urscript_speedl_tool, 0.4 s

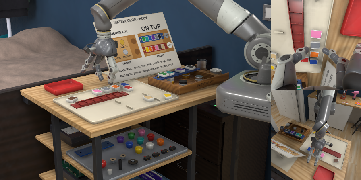R -134 573 1832, 0 100 0, -63 0 77, 43, tips 0 -35 176, 30 125 157, 0 32 178, -30 125 157. Camera 639, 0 33 95, 100 1 0

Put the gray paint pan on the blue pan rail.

speedl(in_tool([-0.001, 0.000, 0.006, 0.01, 0.00, 0.01]), a=5)
rq_move(198)
set_thumb([0.000, 0.013, 0.000])
set_index([0.000, 0.000, 0.000])
set_middle([0.000, -0.012, 0.000])
set_ring([0.000, 0.000, 0.000])
